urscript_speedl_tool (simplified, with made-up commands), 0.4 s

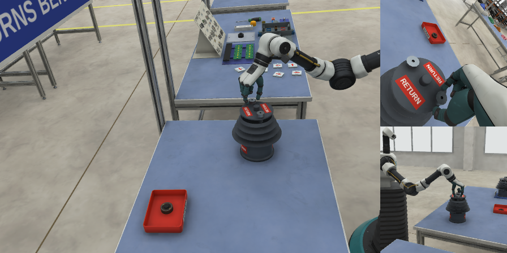R 163 699 1188, 0 100 0, -87 0 -50, 23, tips 15 20 124, 15 73 126, 6 44 72, -10 40 64, -21 39 58. Base. Camera 923, -7 56 83, 99 12 0

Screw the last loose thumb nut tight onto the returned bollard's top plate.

speedl(in_tool([-0.003, -0.001, 0.002, 0.00, 0.00, 0.00]), a=5)
rq_move(195)
set_thumb([0.000, 0.000, 0.000])
set_index([0.000, 0.000, 0.000])
set_middle([0.000, 0.000, 0.004])
set_ring([0.000, 0.003, 0.004])
set_little([-0.001, 0.000, 0.003])
set_base([0.000, 0.000, 0.000])
